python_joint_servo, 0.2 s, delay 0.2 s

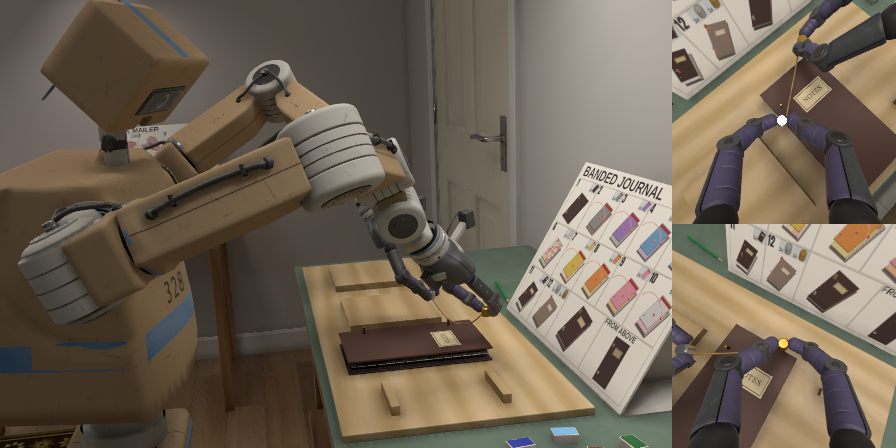R joints 118 11 -111 92 -48 -13 -126, 563 -33 90, 60 31 -74, 47 -88 1, 9, tips 0 -14 147, 0 12 147. L joints 130 17 -123 105 -37 1 -129, 501 63 93, 43 -36 -83, -65 -76 0, 9, tips 0 11 146, 0 -15 147. Torso joints 337. Base. Camera 242 -1039 465, 10 97 -22, 99 -12 -6
right.servo_j([2.055, 0.192, -1.944, 1.608, -0.832, -0.230, -2.197])
right.gripper.move(0.009)
right.move_thumb(0.000, -0.014, 0.147)
right.move_index(0.000, 0.012, 0.147)
left.servo_j([2.276, 0.290, -2.149, 1.836, -0.646, 0.012, -2.247])
left.gripper.move(0.009)
left.move_thumb(0.000, 0.011, 0.146)
left.move_index(0.000, -0.015, 0.147)
torso.move(0.337)
base.move(0.000, 0.000, 0.000)

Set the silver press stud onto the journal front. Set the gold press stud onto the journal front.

right.servo_j([2.054, 0.218, -1.925, 1.706, -0.751, -0.194, -2.327])
right.gripper.move(0.000)
right.move_thumb(0.000, -0.008, 0.145)
right.move_index(0.000, 0.004, 0.144)
left.servo_j([2.359, 0.313, -2.111, 2.142, -0.694, -0.124, -2.036])
left.gripper.move(0.000)
left.move_thumb(0.000, 0.003, 0.143)
left.move_index(0.000, -0.002, 0.143)
